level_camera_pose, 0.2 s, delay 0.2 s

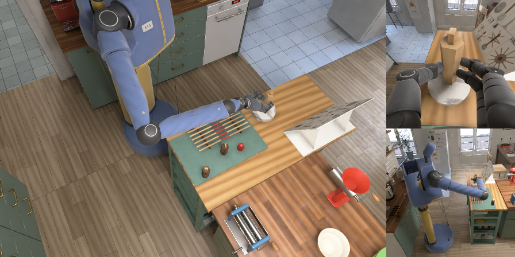R 472 1396 1011, 76 48 43, 49 2 -87, 30, tips 0 -27 176, 15 28 178, -15 24 177. Base. Camera 2419, 2 86 50, 100 -3 0
R618849503576548543549502413030t500500500i500500500m500500500 B500500500

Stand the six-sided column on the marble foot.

R618849503576548543549502413138t500441503i500553503m500559504
